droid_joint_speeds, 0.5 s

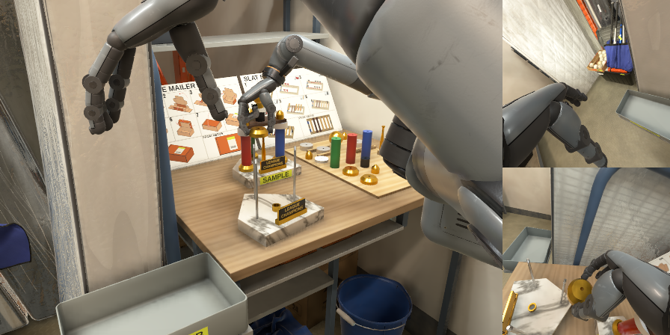R joints 66 36 -36 79 88 -80 0, 644 -30 214, -29 17 -94, 60 80 -4, 31, tips 17 11 124, 26 73 125, 6 45 63, -14 43 56. L joints 100 147 -60 124 -83 100 -132, 291 440 408, 0 -1 -100, -64 -77 1, 96, tips 17 13 122, 29 -106 123, 6 -107 125, -18 -107 121. Torso joints 604. Base. Camera -77 650 509, 68 -62 -38, -68 -73 -3

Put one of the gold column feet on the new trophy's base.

[-0.02, -0.03, -0.03, 0.09, -0.04, 0.03, 0.09, 0.84, 0.000, 0.000, 0.000, 0.000, 0.000, 0.000, 0.000, 0.000, 0.000, 0.000, 0.000, 0.000, 0.00, 0.00, 0.00, 0.00, 0.00, 0.00, 0.00, 0.00, 0.000, 0.000, 0.000, 0.000, 0.000, 0.000, 0.000, 0.000, 0.000, 0.000, 0.000, 0.000, 0.000, 0.000, 0.000, 0.000]
